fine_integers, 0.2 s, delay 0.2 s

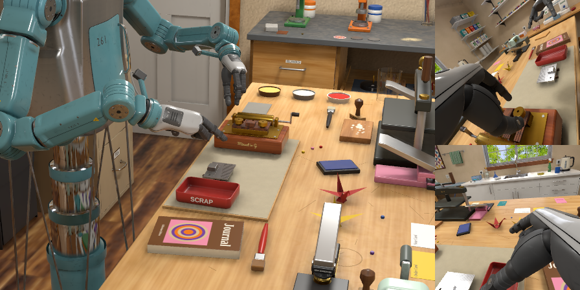R 438 -250 182, 15 74 -65, 99 -16 5, 72, tips 15 -12 123, 16 106 124, 6 44 75. L 421 162 134, 8 -37 -93, -63 70 -33, 21, tips 16 -22 124, 16 -71 126, 6 -43 74. Base. Camera 843 -1717 755, -22 90 -36, 97 25 2
43817,-25008,18208,-18604,-16298,-9040,7189,1514,-1230,12299,1558,10550,12381,622,4367,7460,42093,16172,13432,10292,-28486,5890,2076,1550,-2156,12416,1558,-7124,12566,620,-4341,7424,0,0,0

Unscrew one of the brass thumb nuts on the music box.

43831,-25020,18203,-18600,-16298,-9042,7154,1500,-1198,12308,1574,10563,12423,573,4299,7535,42750,15280,13108,6460,-30134,3684,2052,1565,-2153,12418,1549,-7148,12569,616,-4345,7471,-8,6,0
